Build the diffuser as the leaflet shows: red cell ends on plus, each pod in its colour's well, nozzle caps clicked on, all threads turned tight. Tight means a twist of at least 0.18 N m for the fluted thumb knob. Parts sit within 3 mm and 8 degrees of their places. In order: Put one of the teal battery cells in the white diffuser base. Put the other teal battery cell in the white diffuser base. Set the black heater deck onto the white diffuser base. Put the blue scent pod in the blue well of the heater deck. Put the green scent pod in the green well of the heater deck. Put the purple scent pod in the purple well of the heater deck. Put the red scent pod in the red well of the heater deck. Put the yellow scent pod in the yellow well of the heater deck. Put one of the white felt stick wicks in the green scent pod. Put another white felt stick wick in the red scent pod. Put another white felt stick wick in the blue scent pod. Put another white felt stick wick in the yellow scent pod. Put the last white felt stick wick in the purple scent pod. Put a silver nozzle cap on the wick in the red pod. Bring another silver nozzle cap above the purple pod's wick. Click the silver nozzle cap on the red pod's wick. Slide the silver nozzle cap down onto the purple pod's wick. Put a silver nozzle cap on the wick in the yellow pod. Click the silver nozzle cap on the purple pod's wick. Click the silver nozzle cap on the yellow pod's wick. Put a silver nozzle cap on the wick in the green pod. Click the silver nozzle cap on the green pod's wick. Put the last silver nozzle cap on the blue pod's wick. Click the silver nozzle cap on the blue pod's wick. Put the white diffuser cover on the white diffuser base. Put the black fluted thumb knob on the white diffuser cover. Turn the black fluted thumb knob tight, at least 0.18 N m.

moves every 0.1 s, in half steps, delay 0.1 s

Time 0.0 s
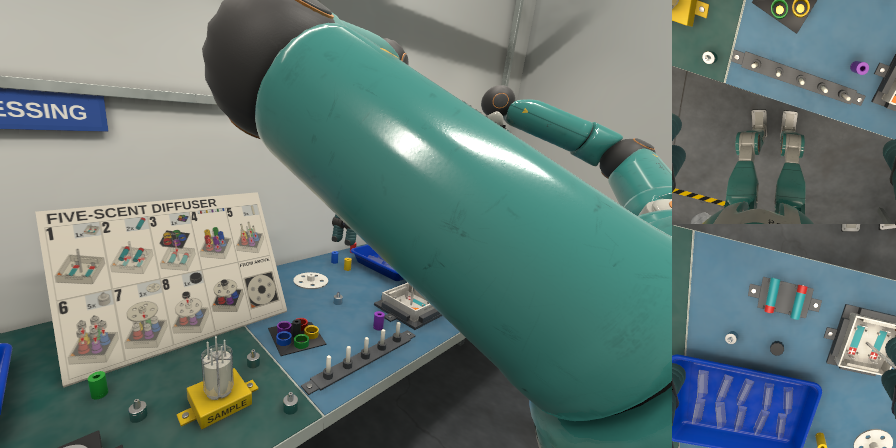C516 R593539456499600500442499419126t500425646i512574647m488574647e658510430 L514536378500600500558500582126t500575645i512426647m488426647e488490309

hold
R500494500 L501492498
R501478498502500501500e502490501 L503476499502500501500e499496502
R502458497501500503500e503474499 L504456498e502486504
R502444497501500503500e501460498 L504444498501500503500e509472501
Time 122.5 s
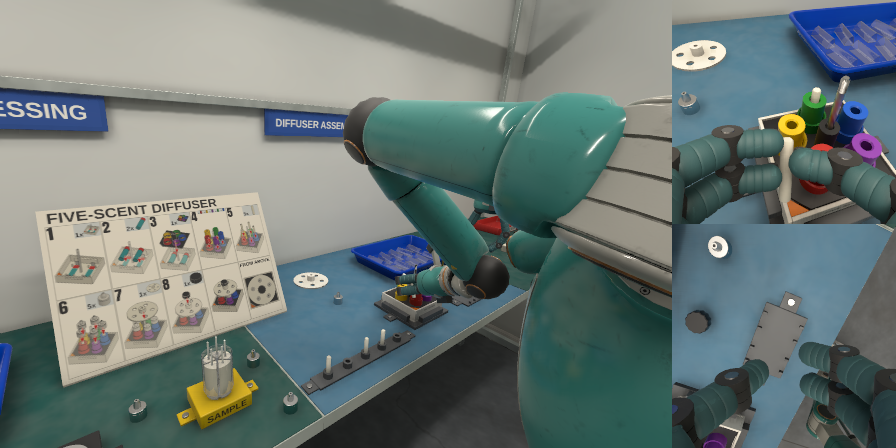C516 R603570459499600500589501455019t500481646i512518647m488518647e674492445 L546583422468543584593500536003t500512629i512491630m488492630e518500372

L517484515541490518500e594532534
L518486516542492519500e588544526
L517492515542494519500e583550518
L513502513541498518500e575558511
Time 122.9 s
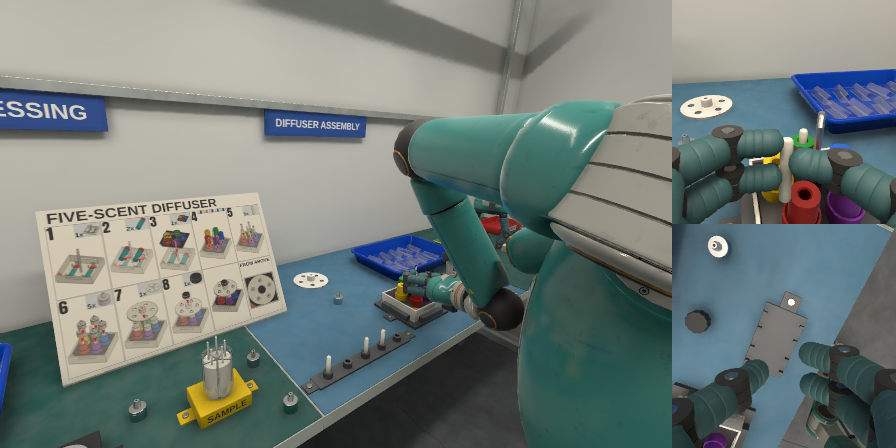C516 R603570459499600500589501455019t500481646i512518647m488518647e674491444 L549579426458509590591501542003t500512629i512491630m488492630e538509378

L511504509529500513500e552546504
L507502504513500506500t500498500e523522500
hold
hold
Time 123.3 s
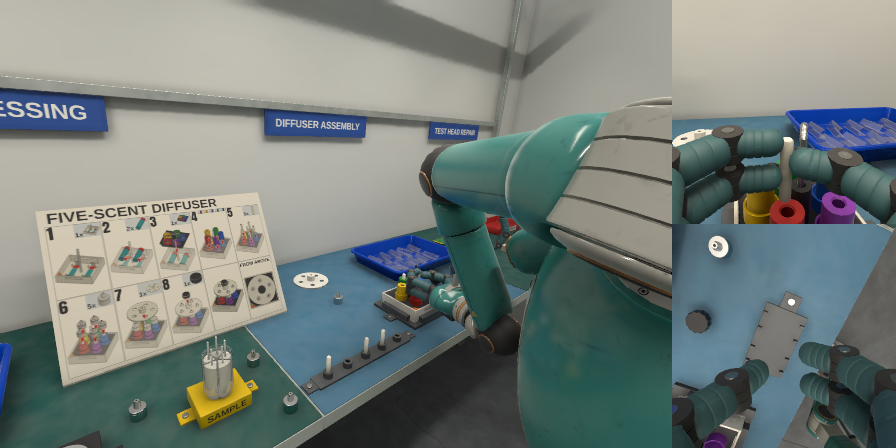C516 R603570459499600500589501455019t500481646i512518647m488518647e674492444 L551580427458494591591501542003t500512630i512492630m488492630e545515378

hold
L502504501494496499500
L504508500488494497500
L504506500
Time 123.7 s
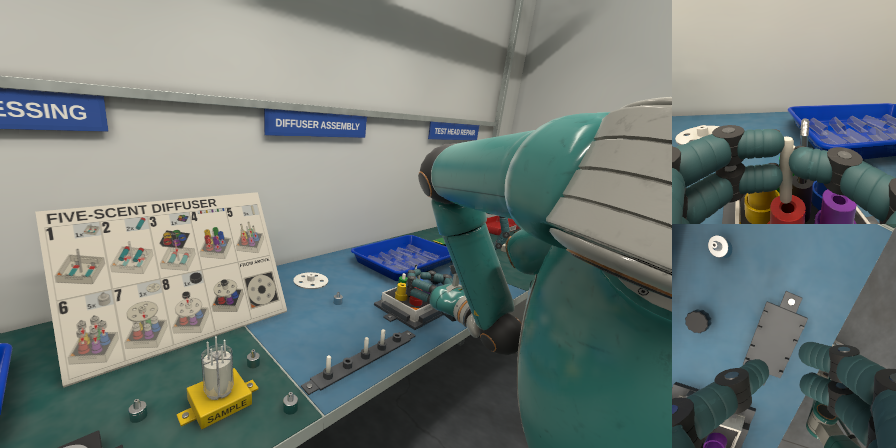C516 R603570459499600500589501455019t500481646i512518647m488518647e674492444 L551581427456499590590502544003t500512630i512492630m488492630e544514378

hold
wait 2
L500502500
L499504502
L500504500
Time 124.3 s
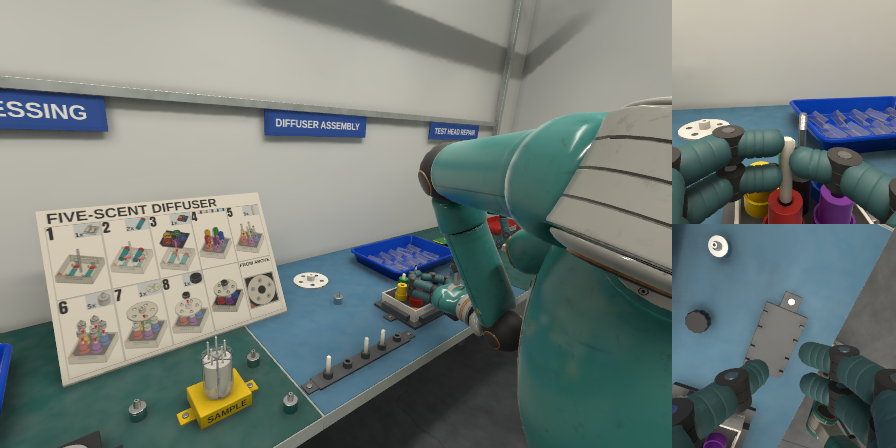C516 R603570459499600500589501455019t500481646i512518647m488518647e674492445 L551581427456500590590502544003t500512630i512492630m488492630e544515378

L500504500
L500506500
L500506500t500497499m500503499
L500504500
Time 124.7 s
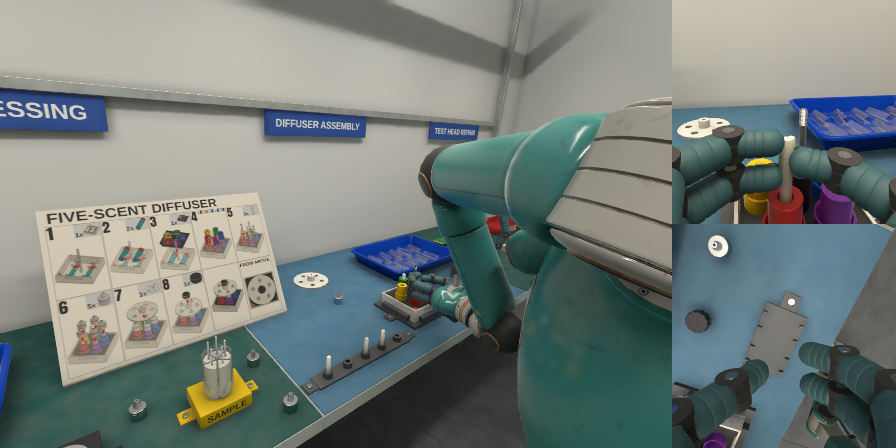C516 R603570459499600500589501455019t500481646i512518647m488518647e674492445 L551582427456500590590502544003t500512630i512492630m488492630e544516378

L500504500
L500504500
L500504500
L500504500
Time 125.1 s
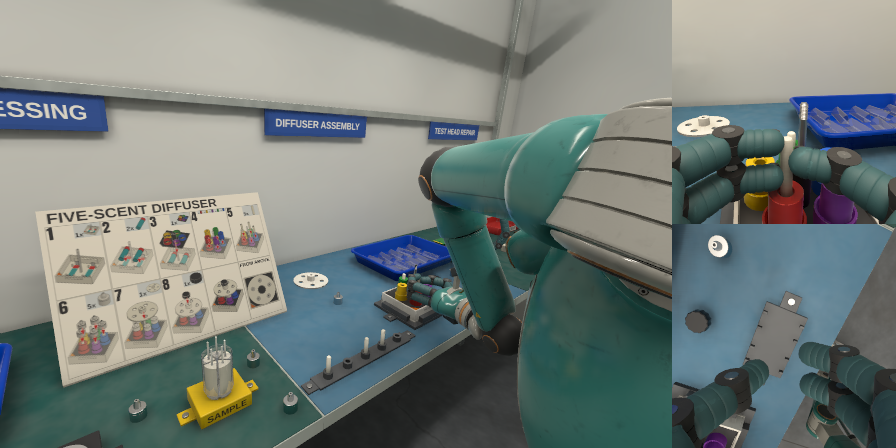C516 R603570459499600500589501455019t500481646i512518647m488518647e674492445 L551583427456500590590502544003t500512630i512492630m488493630e544516378

hold
Lt500496498i500503499
hold
hold
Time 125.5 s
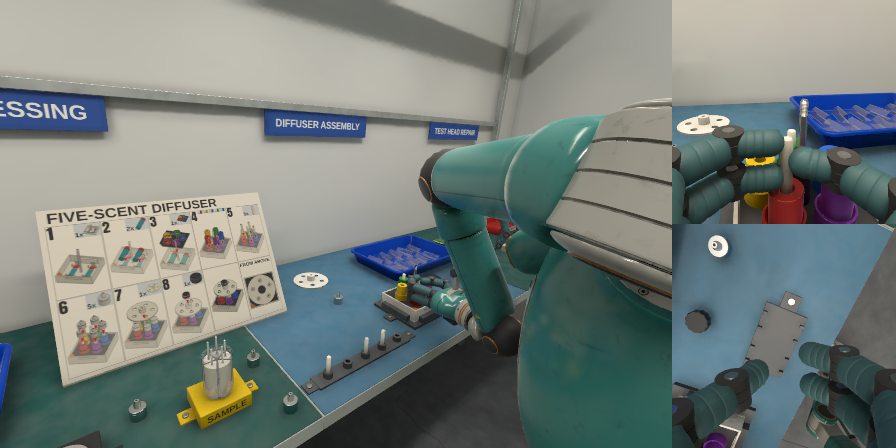C516 R603570459499600500589501455019t500481646i512518647m488518647e674492444 L551584427456500590590502544002t500511630i512492630m488493630e545517378

Lt500498499i500501499m500501499
Lt500501500i500500499m500501500
Lt500502500i500498500m500499500
Lt500503500i500497500m500497500
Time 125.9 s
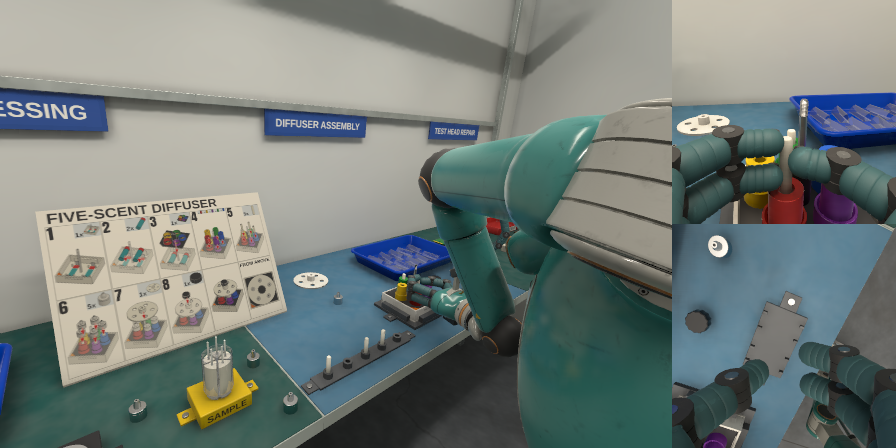C516 R603570459499600500589501455019t500481646i512518647m488518647e674492444 L551584427456500590590502544003t500512630i512491630m488492631e545517378

Lt500504500i500496500m500495500
Lt500506500i500493500m500492500
Lt500504499m500493500
hold
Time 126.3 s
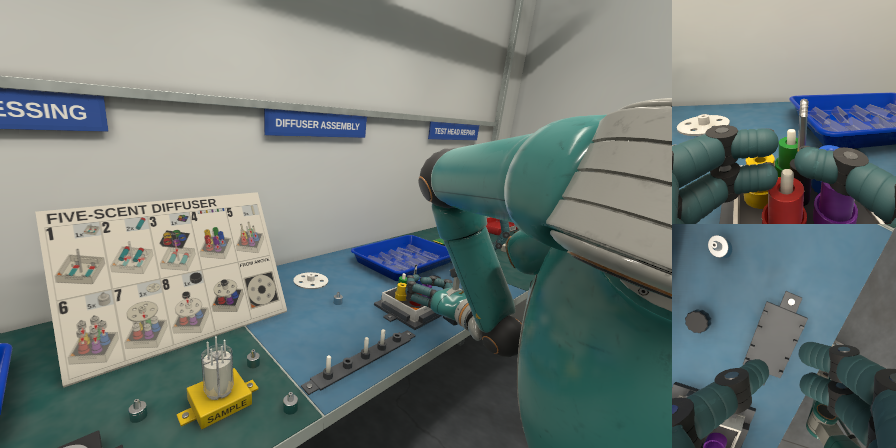C516 R603570459499600500589501455019t500481646i512518647m488518647e674492444 L551584427456500590590502544014t500517630i512486630m488487630e545517378

hold
hold
L500484500
L500452500e510446504
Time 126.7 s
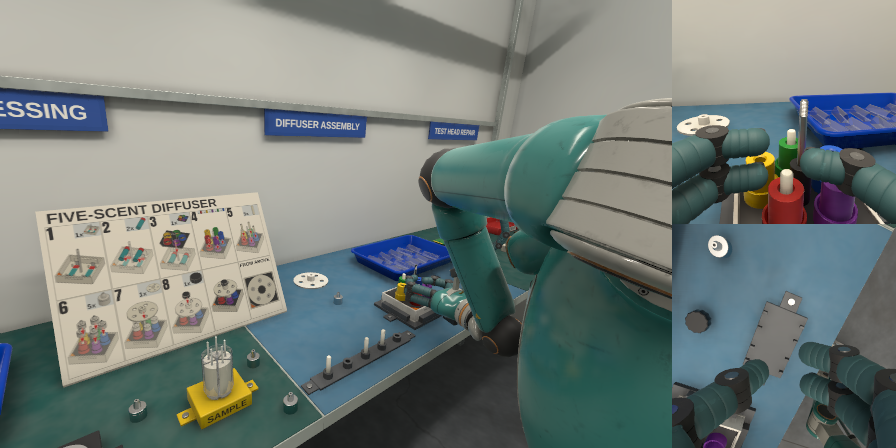C516 R603570459499600500589501455019t500481646i512518647m488518647e674492445 L551583427456500590590502544018t500518629i512484630m488483630e544515378

L487436499490500496500t500501500i500498500m500499500e512406503
L466440494477500491500e494380494
L452458487467500485500i500499500e461380483
L444474484460498480500e435392472
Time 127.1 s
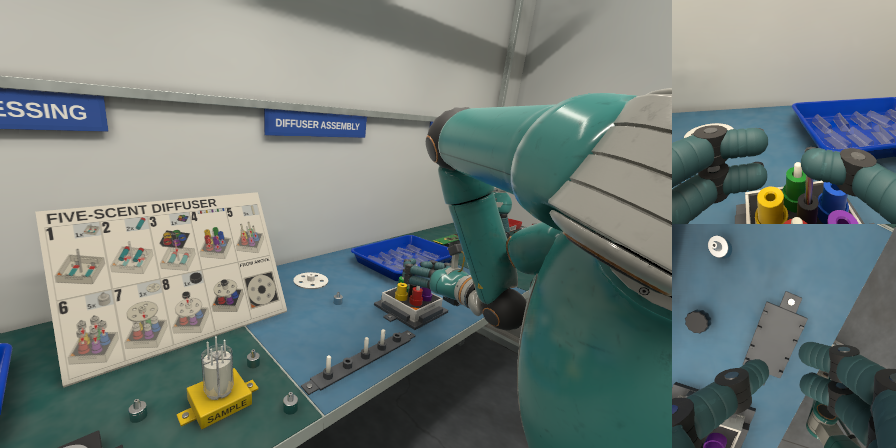C516 R603570459499600500589501455019t500481646i512518647m488518647e674491444 L547571426457512589590502543020t500519629i512482630m488482631e542492377

L441490485457498478500e414410461
L443494486459500479500e408420451
L443496486459502479500e420424444
L441500485459500479500e427434439
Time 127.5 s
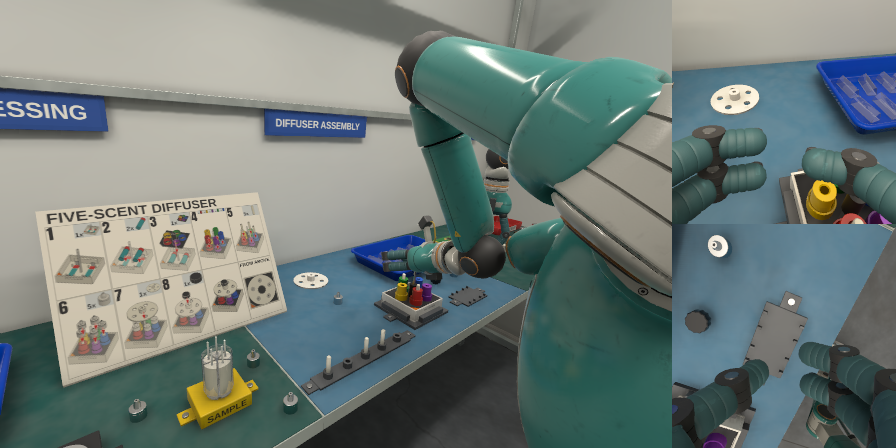C516 R603570459499600500589501455019t500481646i512518647m488518647e674492444 L534569423461546580590502543020t500519629i512482630m488482631e524473367

L441504485456500480500e420452435
L442502488456500480500e424464432
L445508487459500479500e440478445
L444504489459502479500e464476455
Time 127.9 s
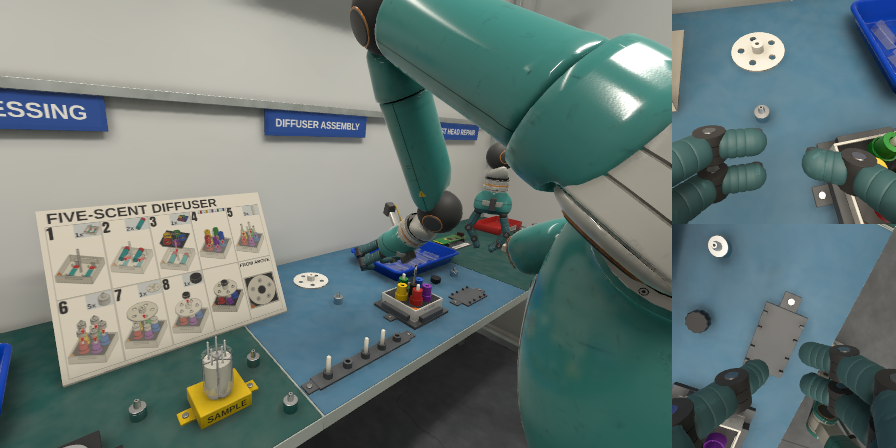C516 R603570459499600500589501455019t500481646i512518647m488518647e674491444 L521570419470574560590502543020t500519629i512482630m488482631e508465353

L448508489460502480500e486480473
L456502494468500483500e497486486
L461504495472500488500e485504491
L459508494471502487500e452534482
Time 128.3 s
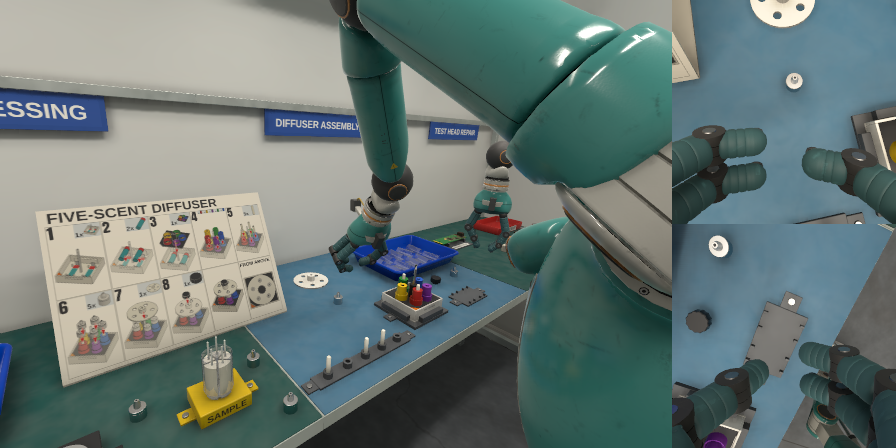C516 R603570459499600500589501455019t500481646i512518647m488518647e674492445 L511572417482590538591501542020t500519629i512482630m488482631e505463348

L452510490466502484500e434558478
L447514486459500482500
L447516486459502482500
L459510491468502483500
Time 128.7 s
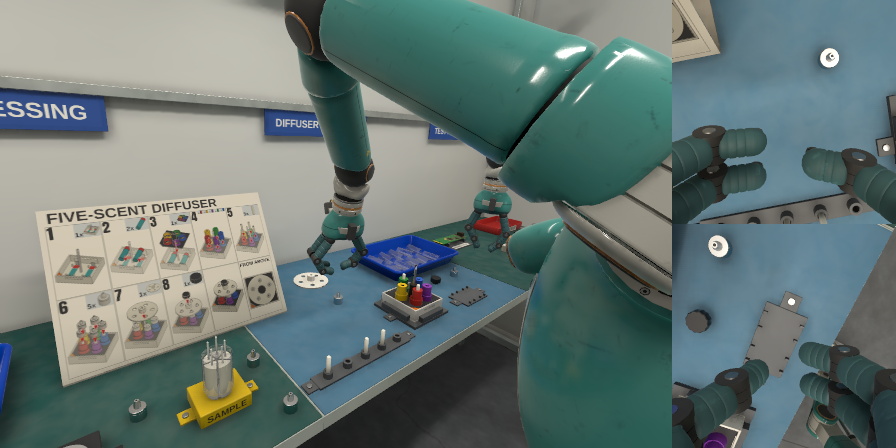C516 R603570459499600500589501455019t500481646i512518647m488518647e674492444 L500574414494599512591501542020t500519629i512482630m488482631e493477346

L480504495483502490500
hold
L501500498499500502500
hold
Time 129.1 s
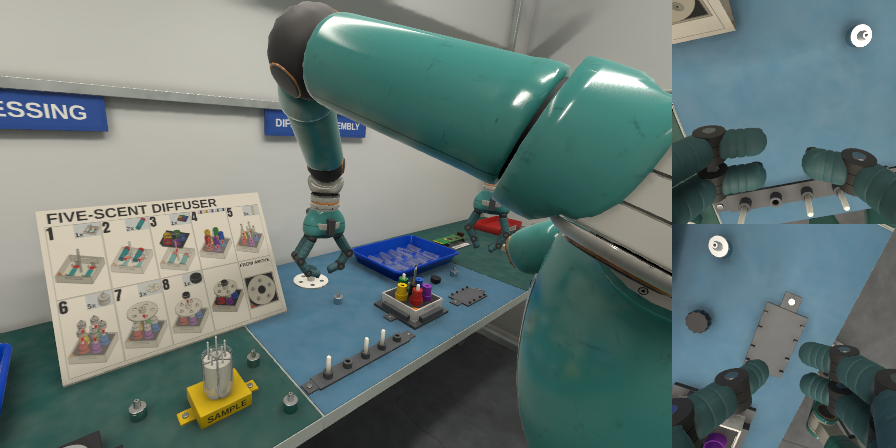C516 R603570459499600500589501455019t500481646i512518647m488518647e674491444 L496575412500600501591499541020t500519629i512482630m488482631e492481347

hold
Lt500501501i500499501m500499501
Lt500510510i500490509m500489509
Lt500528517i500470517m500470517
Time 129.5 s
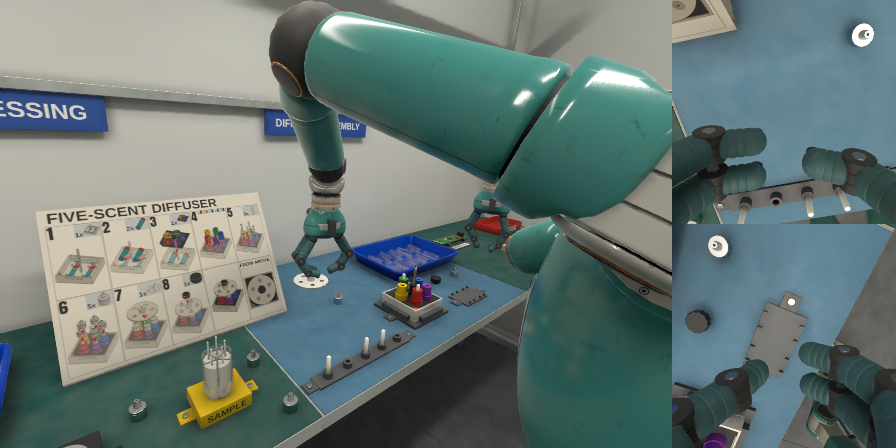C516 R603570459499600500589501455019t500481646i512518647m488518647e674491444 L496575412500600501591500541025t500521632i512480633m488480633e492481347

Lt500543516i500454515m500454515
Lt500545506i500459507m500459507
Lt500527500
Lt500515497i500486498m500486498
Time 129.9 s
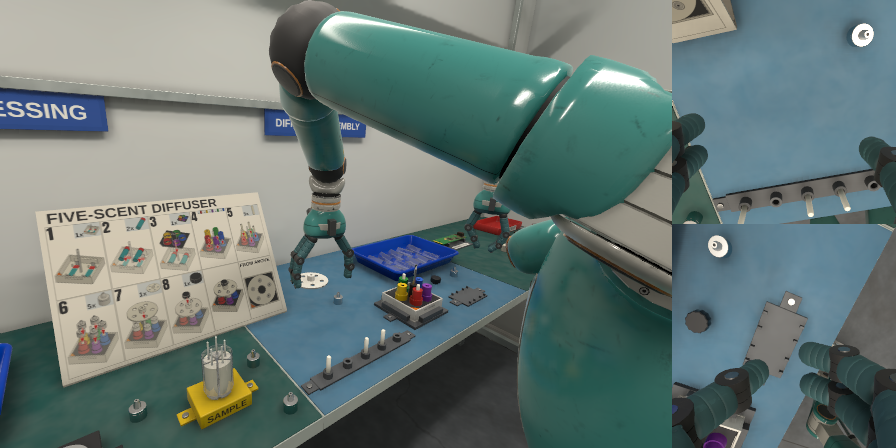C516 R603570459499600500589501455019t500481646i512518647m488518647e674491444 L496575412500600501591500541119t500569647i512434648m488433648e492481347

hold
hold
hold
L501504491500502500500t500492500i500507500m500507500
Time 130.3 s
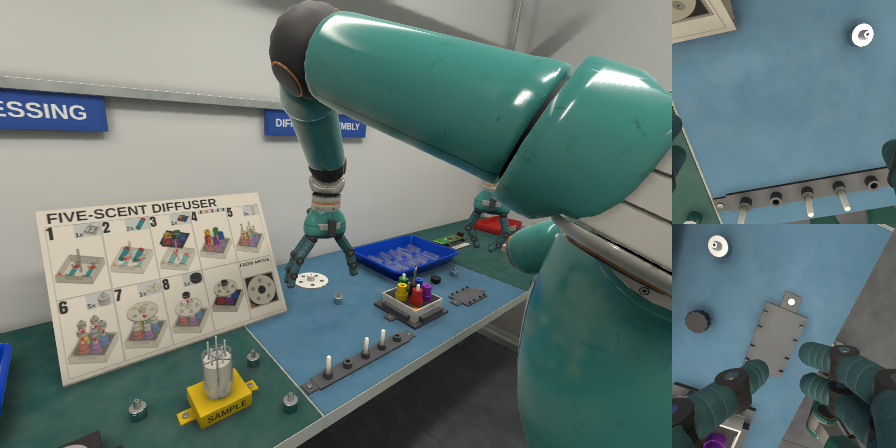C516 R603570459499600500589501455019t500481646i512518647m488518647e674491444 L496575412500600501591500541126t500575645i512426646m488426647e492481347

L503506480500506500500t500487500i500512500m500512500
L503506476499506502500t500488500i500512500m500511500
L501506475499506502500t500491500i500511500m500511500
L503508476499508502500t500494500i500511500m500511500
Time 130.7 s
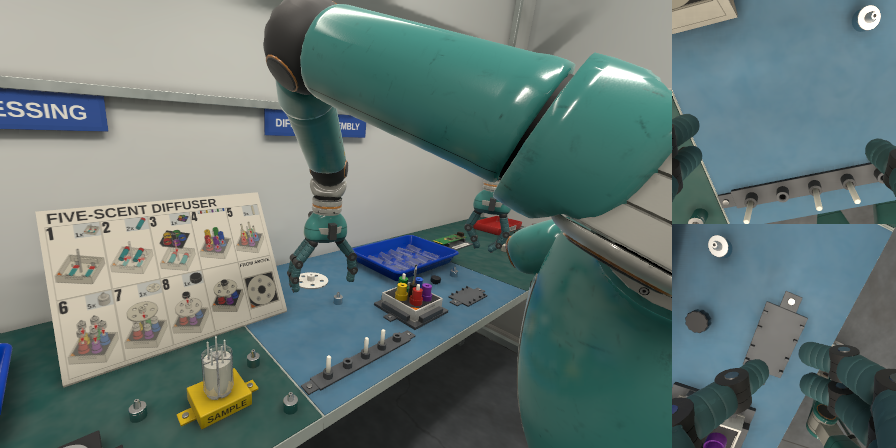C516 R603570459499600500589501455019t500481646i512518647m488518647e674491444 L496577407499600501593501537105t500561646i512440647m488439647e490479344

L504508474500510500500t500495500i500511500m500511500
L502508471499512502500t500495500i500511500m500511500
L502510466501514503500t500494500i500511500m500511500
L503510464501516503500t500493500i500511500m500511500
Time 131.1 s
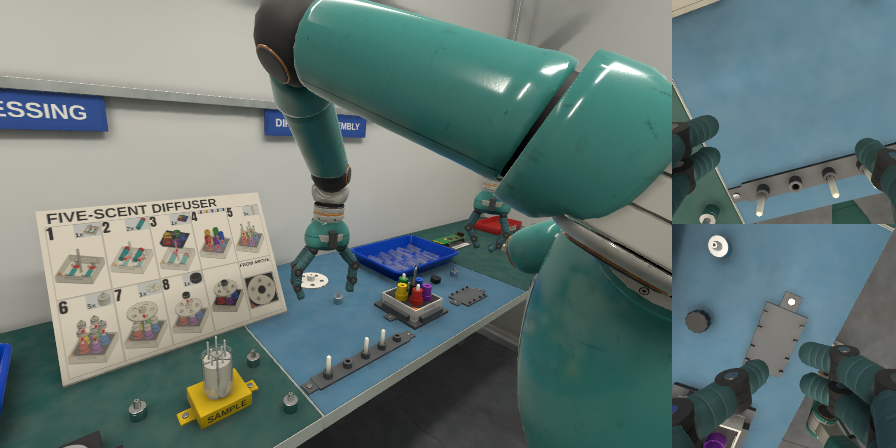C516 R603570459499600500589501455019t500481646i512518647m488518647e674491444 L497579401497600501596502528085t500555646i512453647m488453647e488477340

L505510465499516502500t500492500i500512500m500511500
L504512467499514502500t500491500i500512500m500512500e496490488
L502512466499514502500t500491500i500512500m500512500e497488486
L505510465499516502500t500491500i500512500m500512500e493492484
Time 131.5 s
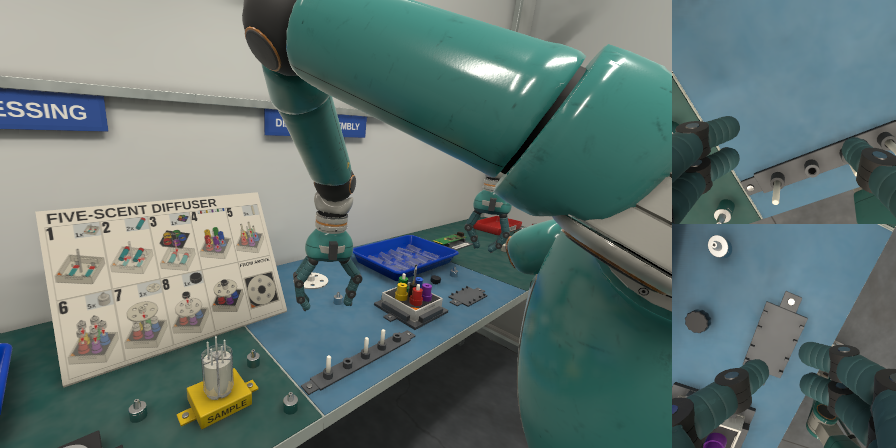C516 R603570459499600500589501455019t500481646i512518647m488518647e674492445 L498582393496600501599504516061t500545646i512467647m488466647e487475337

L505508465499516502500t500491500i500512500m500513500e486502477
L503512464499514502500t500488500i500513500m500513500e479512473
L502510466500514500500t500488500i500506500m500508500
L505510465499516502500t500488500i500506500m500506500
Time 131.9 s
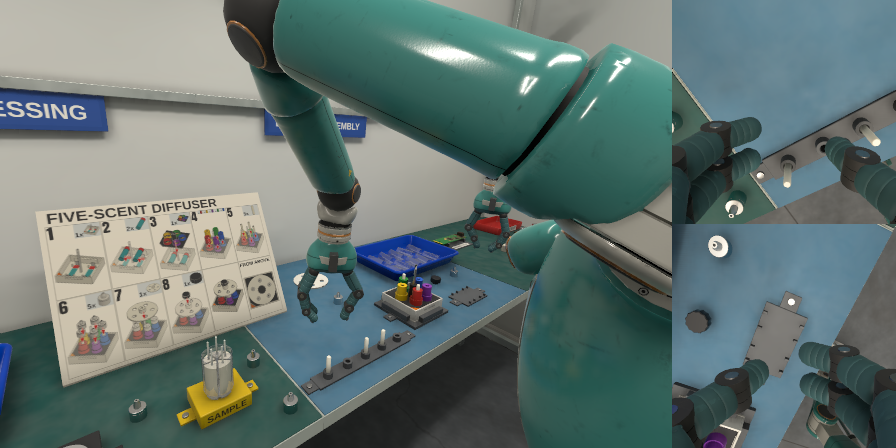C516 R603570459499600500589501455019t500481646i512518647m488518647e674492444 L498584386495600501600505505035t500532646i512480647m488480647e484476332

L505510465499516502500t500487500i500504500m500504500e488506478
L505510465499514502500t500496499i500502499m500502499e480514471
L502512466501514503500t500496498i500505498m500505498
L503510469501512503500t500496500i500501500m500501500
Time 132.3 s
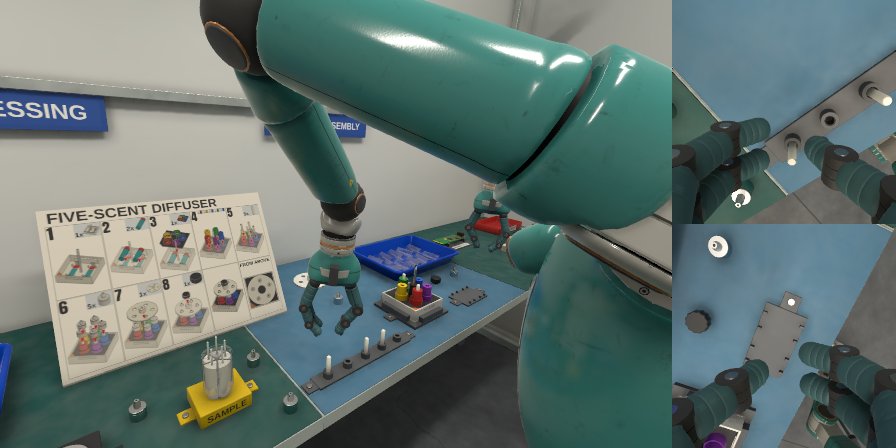C516 R603571459499600500589501455019t500481646i512518647m488518647e674492445 L499586378493600502600507493022t500523645i512484646m488484646e481478327

L503506472500510500500t500497500i500501500m500502500
L504508474500508500500t500495499i500503499m500503499
L503508476499506502500t500495499i500504499e490510482
L502508478499504502500t500500501i500499500m500499500e486516480
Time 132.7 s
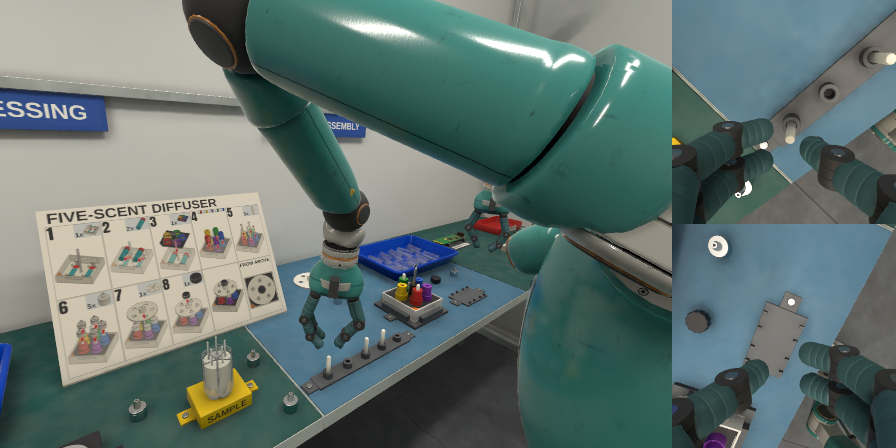C516 R603570459499600500589501455019t500481646i512518647m488518647e674492444 L500588372492600502599508487014t500517644i512487645m488487645e479479323

L501506479500504500500t500498500i500501500m500501500e489512479
L501504487t500501501i500497501m500497501e493508489
hold
hold
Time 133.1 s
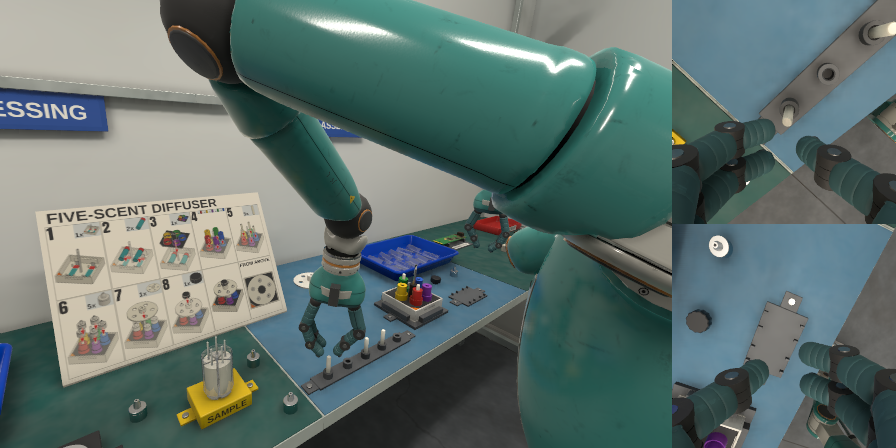C516 R603571459499600500589501455019t500481646i512518647m488518647e674492445 L500589369492600502599508485015t500517645i512485646m488486646e477481320

hold
hold
hold
L499510502
L499520502t500496500i500504500m500503500
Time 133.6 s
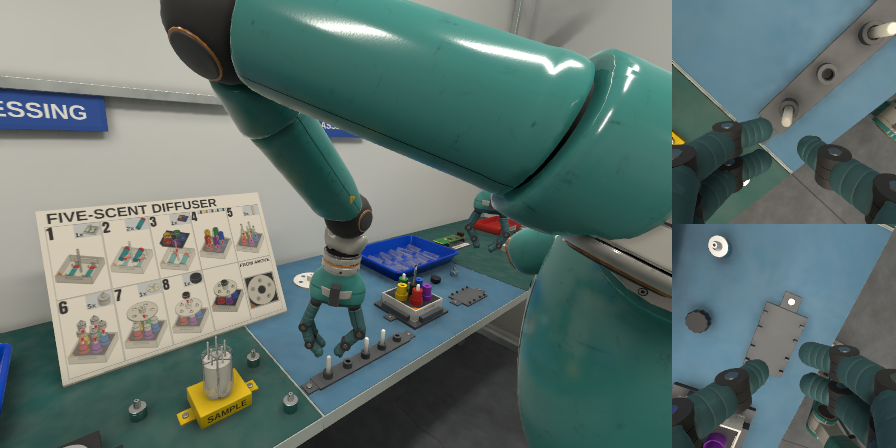C516 R603570459499600500589501455019t500481646i512518647m488518647e674492444 L500589369492600502599508485016t500517645i512484646m488485646e477481320

L499532502t500497499i500502500m500501500
L500538500t500497500i500502500m500502500
L500524500t500498500i500501500
Lt500495498i500503499m500504499
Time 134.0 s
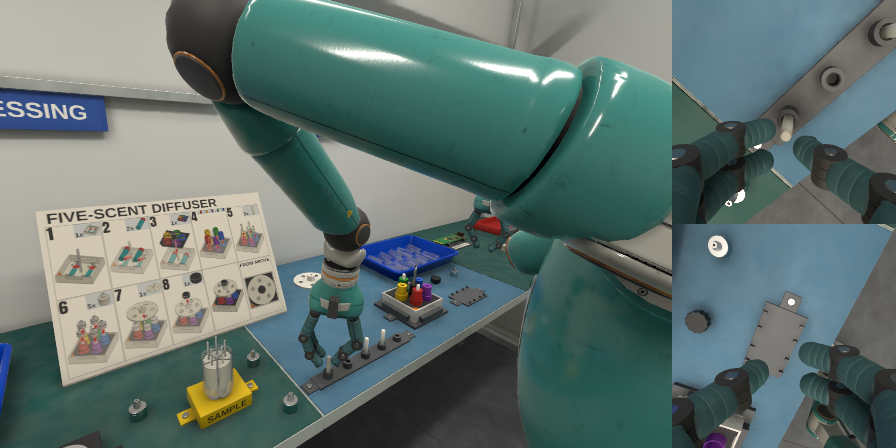C516 R603570459499600500589501455019t500481646i512518647m488518647e674492445 L500596370492600502599508485011t500514645i512486646m488486646e477485323

L500500500t500499500i500501500m500501500
Lt500497499i500503499m500502499
Lt500498501i500504501m500503501
Lt500497501
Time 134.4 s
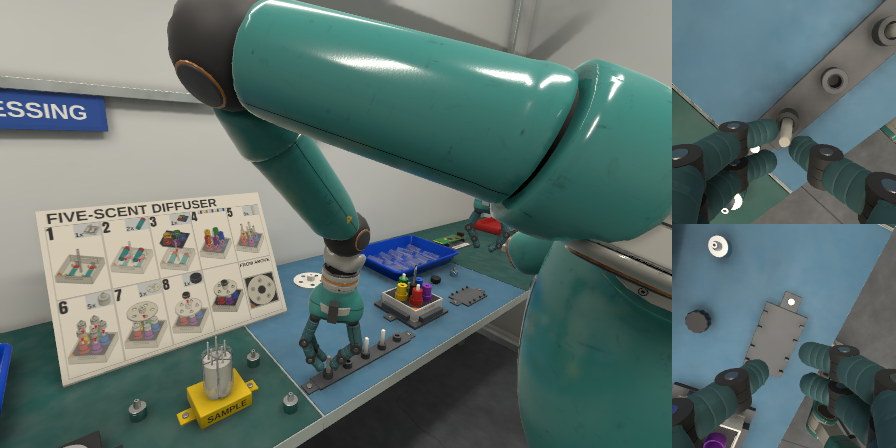C516 R603570459499600500589501455019t500481646i512518647m488518647e674492445 L500596370492600502599508485005t500511645i512489646m488489646e477485323

Lt500497501i500504501m500503501
Lt500501500i500500499m500505500
Lt500499500i500502499m500503500
Lt500496498i500504498m500502498
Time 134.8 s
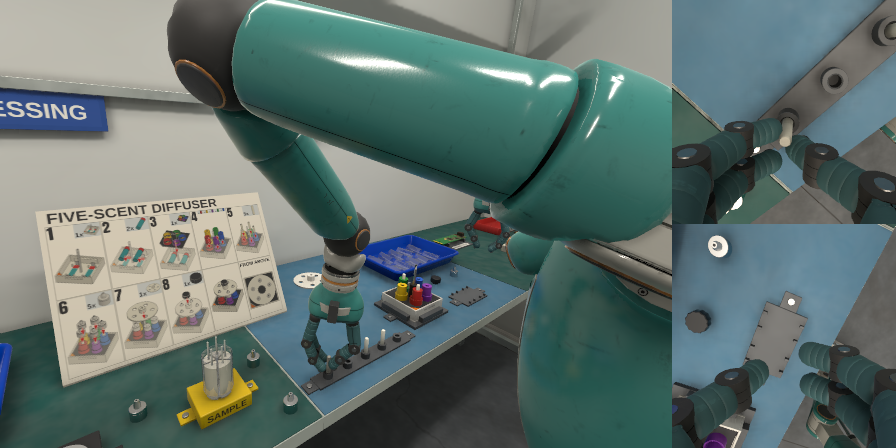C516 R603570459499600500589501455019t500481646i512518647m488518647e674492445 L500596370492600502599508485002t500510646i512490647m488493647e477485323

Lt500493497i500506498m500502498
Lt500494498
hold
Lt500498499
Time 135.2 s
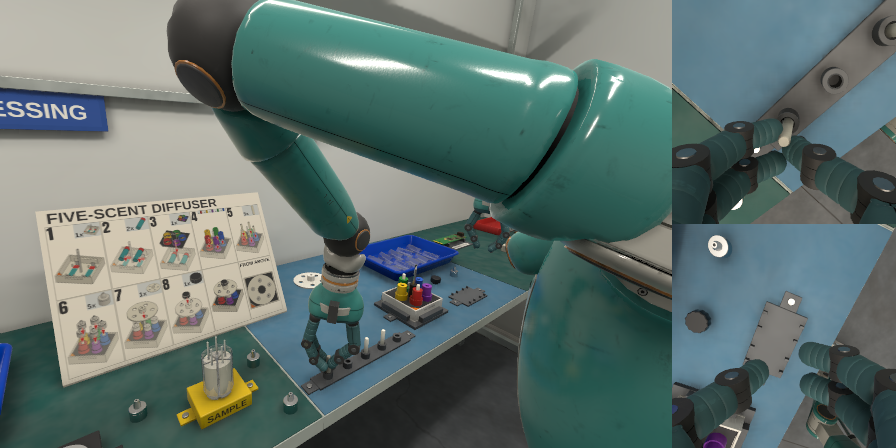C516 R603570459499600500589501455019t500481646i512518647m488518647e674492445 L500596370492600502599508485000t500507645i512491647m488495645e477485323

Lt500499500i500504499m500499501
hold
L500498500
L500488500t500498499
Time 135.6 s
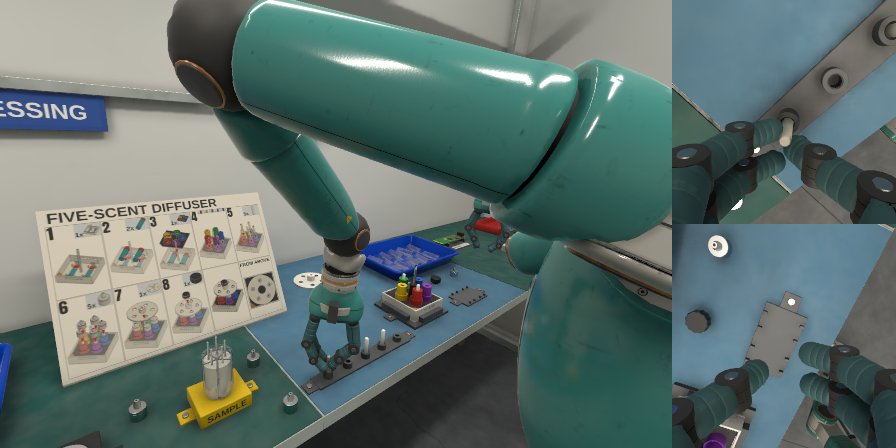C516 R603570459499600500589501455019t500481646i512518647m488518647e674492445 L500596370492600502599508485000t500509645i512491647m488494646e477485323

L501474503
L509460512
L522448525500502500500
L536438545500510500500e524462526
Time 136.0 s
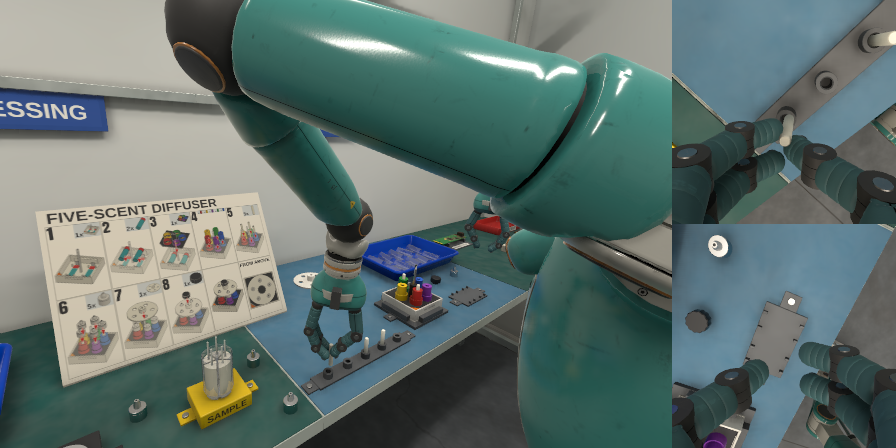C516 R603570459499600500589501455019t500481646i512518647m488518647e674492444 L502587373492600503598508484000t500508645i512491647m488494646e478480322

L546438559500514500500e533462541
L553442567501516503500
L555444571501518503500
L558452571500518500500
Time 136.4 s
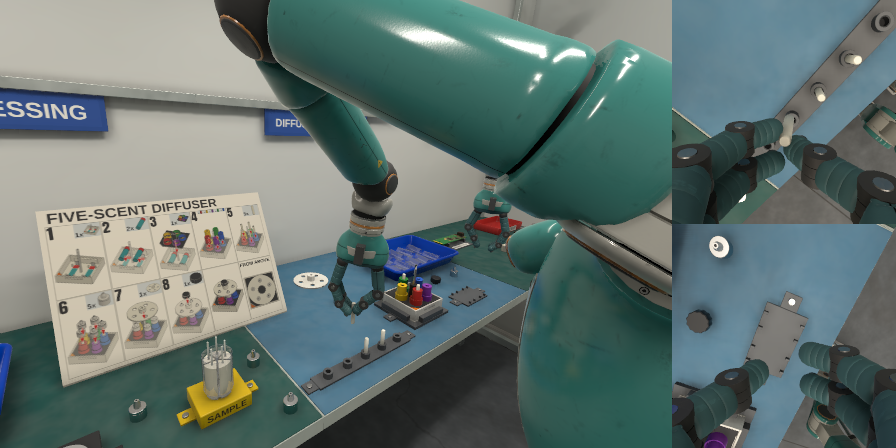C516 R603570459499600500589501455019t500481646i512518647m488518647e674491444 L513574387491600504596510472000t500508645i512491647m488494646e486473333

L558454573501518498500
L559458576502520501500e544490555
L561462577502520501500e549492558
L562466578502520501500e551498559
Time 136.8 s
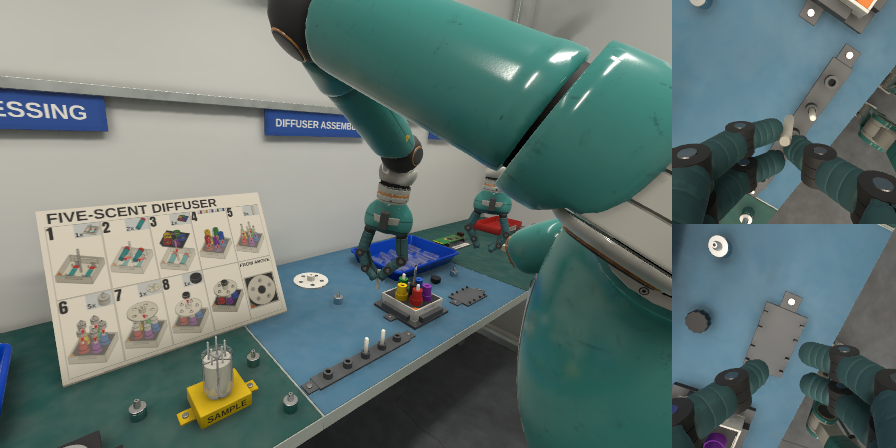C516 R603570459499600500589501455019t500481646i512518647m488518647e674491444 L527564404492599506590510459000t500508645i512491647m488494646e495471345

L562474578502520501500e552508557
L562478578503520499500e554514557
L565484582503522499500e559518557
L566502580502520501500
